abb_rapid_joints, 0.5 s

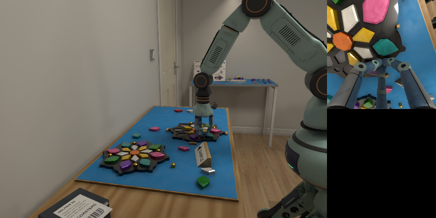R joints 10 28 116 3 28 -126, 411 -76 45, 1 0 -100, -39 92 0, 1, tips 0 -6 147, 8 5 146, -8 5 148. Torso joints 260. Base. Camera 349 897 433, 24 -93 -26, -97 -24 -3
MoveAbsJ [9.9,27.7,115.8,3.4,27.7,-125.6], vmax, fine, tool0;
g_MoveTo 0.7;
Set_thumb [0.0,-6.4,146.9];
Set_index [7.8,5.3,146.4];
Set_middle [-7.8,5.0,147.6];
Set_torso [260.2];
Set_base [0.0,0.0,0.0];

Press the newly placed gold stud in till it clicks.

MoveAbsJ [9.9,26.8,116.2,3.4,28.2,-125.6], vmax, fine, tool0;
g_MoveTo 11.3;
Set_thumb [0.0,-19.6,146.9];
Set_index [16.8,9.1,146.5];
Set_middle [-15.8,9.9,146.6];
Set_base [0.1,0.0,0.0];
